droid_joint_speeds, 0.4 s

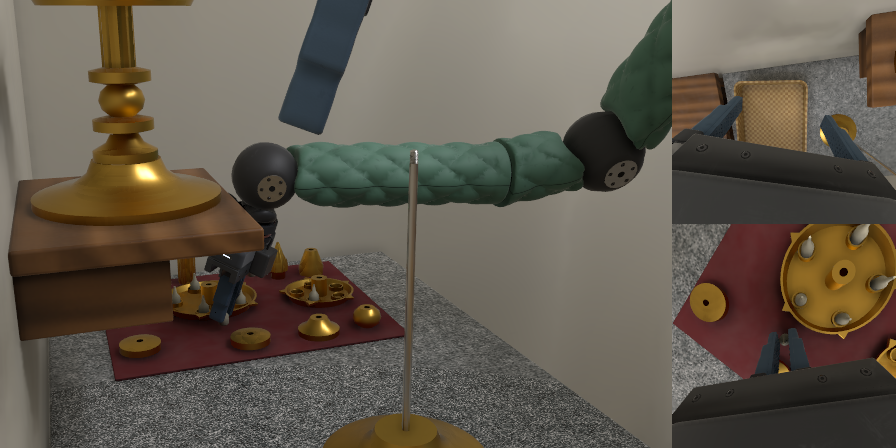R joints 17 24 -10 79 15 -77 36, 822 -467 795, 29 -17 -94, -50 -87 0, 14. L joints 51 33 -51 109 42 -102 41, 804 141 1154, 35 5 -93, -19 -97 -13, 110. Torso joints 916. Base. Camera 876 545 1205, -20 -94 -27, -98 21 0

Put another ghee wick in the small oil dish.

[-0.29, 0.16, 0.18, 0.32, 0.11, -0.06, 0.01, 0.89, 0.00, 0.00, 0.00, 0.00, 0.00, 0.00, 0.00, 0.00, 0.000, 0.000, 0.000, 0.000]
